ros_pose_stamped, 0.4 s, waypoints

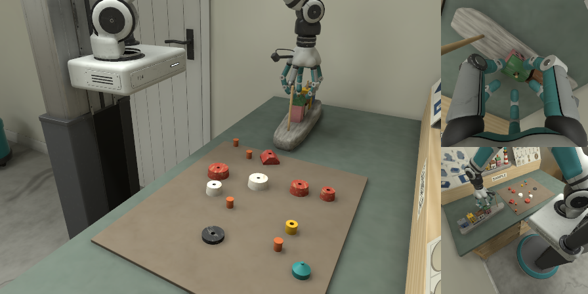R 545 304 963, -1 1 -100, 32 95 1, 59, tips 0 -38 146, 35 -11 146, 22 31 147, -21 30 146, -35 -12 146. Base. Camera 741 -794 1292, -36 82 -44, 91 41 1
pose: {position: {x: 0.5447, y: 0.3036, z: 0.9630}, orientation: {x: -0.161, y: -0.987, z: -0.006, w: 0.004}}
gripper: {position: 0.0594}
thumb: {thumb_x: 0.0000, thumb_y: -0.0381, thumb_z: 0.1465}
index: {index_x: 0.0352, index_y: -0.0111, index_z: 0.1460}
middle: {middle_x: 0.0221, middle_y: 0.0312, middle_z: 0.1466}
ring: {ring_x: -0.0214, ring_y: 0.0300, ring_z: 0.1460}
little: {little_x: -0.0350, little_y: -0.0117, little_z: 0.1461}
base: {forward: 0.0000, left: 0.0000, turn_left: 0.000}

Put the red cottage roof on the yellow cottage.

pose: {position: {x: 0.5424, y: 0.2685, z: 1.0429}, orientation: {x: -0.141, y: -0.990, z: -0.006, w: 0.004}}
gripper: {position: 0.0593}
thumb: {thumb_x: 0.0000, thumb_y: -0.0387, thumb_z: 0.1458}
index: {index_x: 0.0349, index_y: -0.0114, index_z: 0.1461}
middle: {middle_x: 0.0225, middle_y: 0.0314, middle_z: 0.1459}
ring: {ring_x: -0.0217, ring_y: 0.0302, ring_z: 0.1461}
little: {little_x: -0.0354, little_y: -0.0120, little_z: 0.1461}
base: {forward: -0.0001, left: 0.0002, turn_left: 0.000}
